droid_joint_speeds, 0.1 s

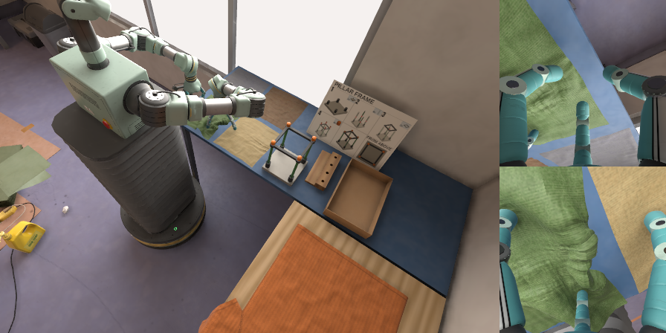R joints 76 37 -106 110 -138 93 20, 425 -186 816, 0 -10 -100, -86 -51 5, 142, tips 0 -85 145, 71 41 146, -74 42 145. L joints 71 17 -93 102 102 -103 29, 427 20 838, 0 0 -100, 0 100 0, 55, tips 0 35 146, 31 -18 147, -31 -18 147. Torso joints 405. Base. Camera -296 -799 1875, 46 26 -85, 59 -81 7

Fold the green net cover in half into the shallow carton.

[0.00, 0.02, 0.00, 0.01, 0.00, 0.00, -0.01, 0.04, 0.000, 0.014, 0.003, 0.000, 0.000, 0.000, 0.009, -0.005, 0.004, 0.00, 0.00, 0.00, 0.00, 0.00, 0.00, 0.00, 0.61, 0.000, 0.000, 0.000, 0.000, 0.000, 0.000, 0.000, 0.000, 0.000, 0.000, 0.000, 0.000, 0.00]
